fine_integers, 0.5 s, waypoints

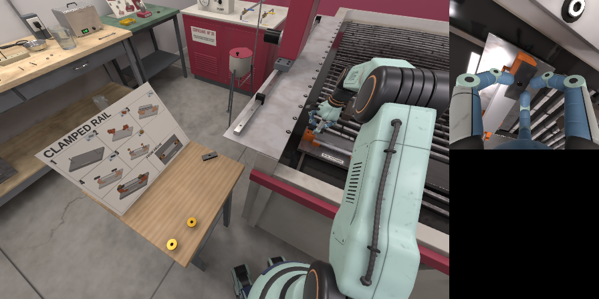R 523 -337 934, 8 5 -100, 73 -68 2, 26, tips 0 -26 133, 15 11 131, -15 11 131. Base. Head -12 52. Camera 47 194 1512, 60 -13 -79, -21 -98 0
52286,-33700,93410,-28644,-12489,-1393,2596,0,-2604,13310,1458,1056,13121,-1546,1087,13144,0,0,0,-2093,9065

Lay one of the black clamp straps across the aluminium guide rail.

52281,-33689,93209,-28637,-12489,-1397,1149,0,-1907,12910,1555,655,13020,-1549,484,12941,-5,-7,0,-2093,9044
